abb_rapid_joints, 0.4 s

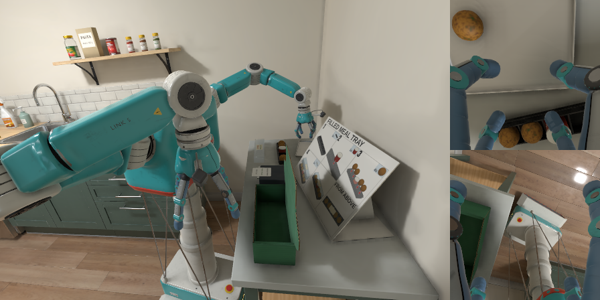R joints 72 99 -42 118 115 -105 -122, 337 -403 309, 0 0 -100, -97 25 0, 126, tips 0 -73 123, 72 0 123, 0 72 123, -72 0 123. L joints 94 80 -109 89 -78 61 -29, 502 472 111, 11 6 -99, 61 -79 2, 64, tips 0 39 123, 39 0 123, 0 -39 123, -39 0 123. Torso joints 418. Base. Camera 529 -718 584, -36 83 -42, 93 35 -11
T_ROB_R: MoveAbsJ [72.1,98.7,-42.2,117.6,115.1,-105.3,-122.4], vmax, fine, tool0;
T_ROB_R: g_MoveTo 126.1;
T_ROB_R: Set_thumb [0.0,-72.6,123.2];
T_ROB_R: Set_index [72.4,0.0,123.3];
T_ROB_R: Set_middle [0.0,72.4,123.3];
T_ROB_R: Set_ring [-72.4,0.0,123.3];
T_ROB_L: MoveAbsJ [94.4,79.9,-109.2,89.1,-77.6,61.4,-29.1], vmax, fine, tool0;
T_ROB_L: g_MoveTo 64.4;
T_ROB_L: Set_thumb [0.0,39.2,122.9];
T_ROB_L: Set_index [39.1,0.0,123.0];
T_ROB_L: Set_middle [0.0,-38.7,123.4];
T_ROB_L: Set_ring [-38.7,0.0,122.9];
Set_torso [418.0];
Set_base [0.0,0.0,0.0];

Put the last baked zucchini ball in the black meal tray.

T_ROB_R: MoveAbsJ [72.1,98.7,-42.2,117.6,115.2,-105.4,-122.4], vmax, fine, tool0;
T_ROB_R: Set_index [72.3,0.0,123.3];
T_ROB_R: Set_ring [-72.3,0.0,123.3];
T_ROB_L: MoveAbsJ [88.7,75.0,-105.6,69.6,-74.2,60.6,-53.4], vmax, fine, tool0;
T_ROB_L: Set_thumb [0.0,38.6,122.8];
T_ROB_L: Set_index [39.6,0.0,122.9];
T_ROB_L: Set_middle [0.0,-38.8,123.3];
T_ROB_L: Set_ring [-38.4,0.0,122.8];
